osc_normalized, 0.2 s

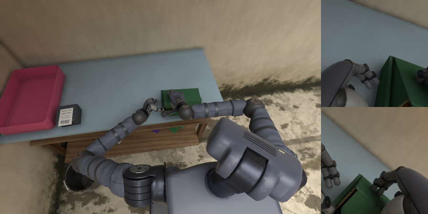R 552 79 110, 36 8 -93, 91 19 37, 55, tips 15 10 124, 24 81 126, 7 81 125, -10 41 66, -21 39 59. L 545 153 73, 24 -74 -62, -88 -44 18, 54, tips 19 -11 124, 24 -80 125, 7 -80 125, -10 -40 66, -21 -39 59. Base. Camera -15 152 972, 52 -1 -85, -5 -100 -2

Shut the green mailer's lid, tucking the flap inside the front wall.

[-0.022, 0.001, -0.028, -0.003, -0.012, 0.002, 0.13, -0.001, 0.010, 0.001, 0.000, 0.000, 0.000, 0.000, 0.000, 0.000, 0.000, 0.000, 0.000, 0.000, 0.000, 0.000, 0.000, 0.000, 0.000, 0.000, 0.000, 0.000, 0.19, -0.010, -0.007, -0.003, 0.000, 0.000, 0.000, 0.000, 0.000, 0.000, 0.000, 0.000, 0.000, 0.000, 0.000, 0.000, 0.000, 0.000, 0.000]
